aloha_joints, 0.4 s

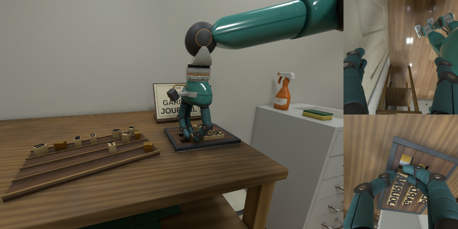R joints 44 95 -33 123 85 -77 54, 389 -378 36, 6 -2 -100, 98 -17 6, 13, tips 0 -16 145, 12 11 145, -12 17 147. L joints -42 95 105 140 -47 109 -64, 194 339 275, 1 0 -100, -50 -87 -1, 126, tips 0 75 145, 12 -74 147, -12 -74 147. Torso joints 435. Base. Head -46 16. Camera 169 -67 200, 67 -69 -27, -72 -70 0
[-0.737, 1.660, 1.835, 2.437, -0.824, 1.895, -1.117, 1.00, 0.000, 0.075, 0.145, 0.012, -0.074, 0.147, -0.012, -0.074, 0.147, 0.763, 1.656, -0.583, 2.145, 1.485, -1.343, 0.944, 0.11, 0.000, -0.016, 0.145, 0.012, 0.011, 0.145, -0.012, 0.017, 0.147, 0.435, 0.000, 0.000, 0.000, -0.799, 0.276]

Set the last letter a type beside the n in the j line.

[-0.737, 1.660, 1.835, 2.436, -0.824, 1.895, -1.116, 1.00, 0.000, 0.075, 0.145, 0.012, -0.074, 0.147, -0.012, -0.074, 0.147, 0.768, 1.647, -0.585, 2.112, 1.520, -1.360, 0.909, 0.00, 0.000, -0.014, 0.144, 0.012, 0.012, 0.145, -0.012, 0.011, 0.145, 0.435, 0.000, 0.000, 0.000, -0.799, 0.276]
